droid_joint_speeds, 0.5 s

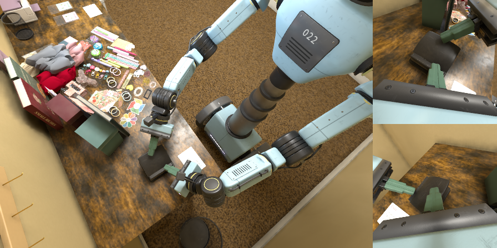R joints 40 11 -39 67 -135 42 -17, 637 -38 80, 61 53 -58, 66 -75 1, 0. L joints 41 0 -11 49 57 -64 109, 615 44 53, 33 -74 -59, -91 -40 0, 0. Torso joints 285. Camera 676 148 752, -29 -29 -91, -83 56 9

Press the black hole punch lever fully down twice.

[0.02, 0.02, 0.00, 0.09, -0.04, 0.08, 0.08, 1.00, -0.01, 0.00, 0.00, 0.01, 0.00, 0.00, 0.00, 1.00, 0.001]
